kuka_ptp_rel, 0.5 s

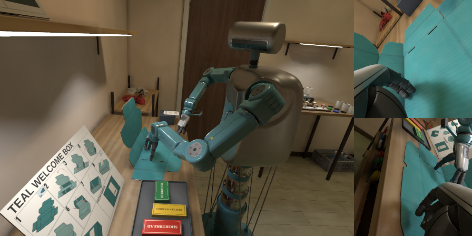R joints 76 69 -116 119 59 -18 -5, 337 -221 15, 6 1 -100, 41 91 3, 29, tips 16 17 107, 16 77 108, 6 44 74. L joints 48 20 -64 85 46 -52 -17, 499 16 17, 19 6 -98, -38 92 -2, 83, tips 15 3 124, 21 -94 126, 4 -96 125. Torso joints 375. Base. Camera 325 945 611, 4 -93 -38, -99 -7 7

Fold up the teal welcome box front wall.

R: PTP_REL {A1 -25.25, A2 -7.86, A3 24.97, A4 9.83, A5 -39.68, A6 -23.54, A7 47.39}
R: GRIP(28.7)
L: PTP_REL {A1 0.07, A2 0.08, A3 0.05, A4 0.21, A5 0.01, A6 -0.15, A7 0.08}
L: GRIP(68.4)
L: SET_index({index_x 0.1, index_y -2.1, index_z -0.6})
SET_torso({t1 -1.0})
